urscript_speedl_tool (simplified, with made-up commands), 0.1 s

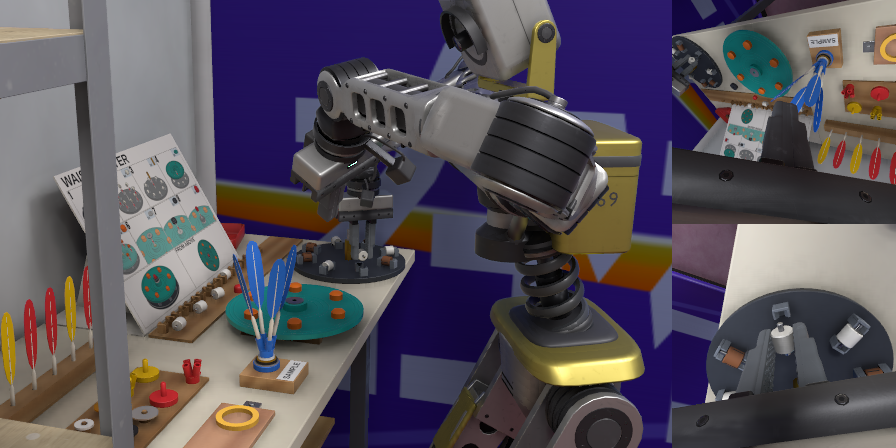R 57 526 1610, 0 100 0, -96 0 -29, 18. L -7 291 1070, -12 82 56, -71 33 -63, 0. Base. Camera 582, 0 28 96, 100 -1 0

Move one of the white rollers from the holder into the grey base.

right: speedl(in_tool([0.001, 0.000, 0.075, 0.00, 0.00, 0.00]), a=5)
right: rq_move(254)
left: speedl(in_tool([0.000, 0.000, 0.000, 0.00, 0.00, 0.00]), a=5)
left: rq_move(255)
set_base([0.000, 0.000, 0.00])
